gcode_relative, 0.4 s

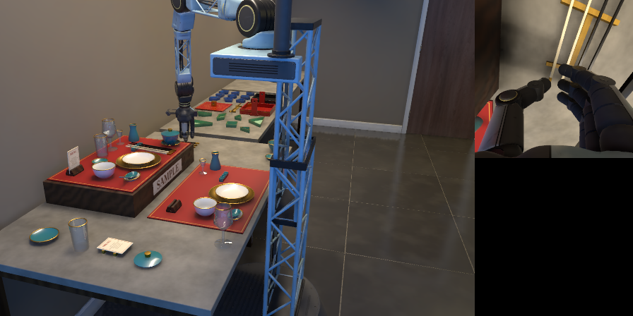R 557 -453 91, 3 -13 -99, 25 -96 13, 11, tips 0 -17 174, 30 17 177, 0 17 178, -30 18 177. Base. Camera -302 1575 826, 25 -90 -37, -96 -27 2

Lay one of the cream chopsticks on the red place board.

G91 G1 X48.8 Y-2.8 Z-7.3 A-0.6 B-0.6 C-10.4 S14.3
M100 (thumb) 0.0 -7.1 3.1
M100 (index) 0.0 3.7 1.3
M100 (middle) 0.0 2.5 1.4
M100 (ring) 0.0 1.2 1.0
